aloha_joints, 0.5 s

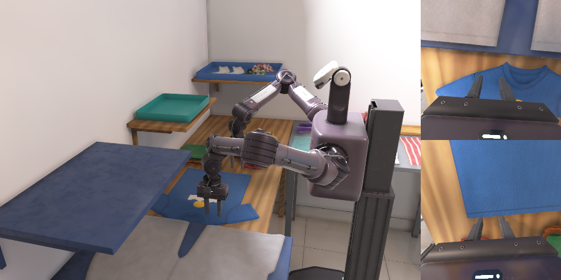R joints 126 38 -129 108 -67 22 -114, 472 -195 832, 0 0 -100, 100 -1 0, 36. L joints 126 39 -130 106 -68 22 62, 478 210 833, 0 0 -100, 100 -1 0, 36. Torso joints 570. Base. Camera 138 1322 1624, 27 -88 -39, -96 -28 -3
[2.206, 0.677, -2.265, 1.856, -1.187, 0.388, 1.077, 0.33, 2.202, 0.660, -2.245, 1.883, -1.176, 0.382, -1.997, 0.33, 0.570, 0.000, 0.000, 0.000]

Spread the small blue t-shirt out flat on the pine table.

[2.171, 0.670, -2.266, 1.854, -1.165, 0.359, 1.088, 0.33, 2.169, 0.652, -2.251, 1.876, -1.155, 0.356, -1.993, 0.33, 0.570, 0.000, 0.000, 0.000]
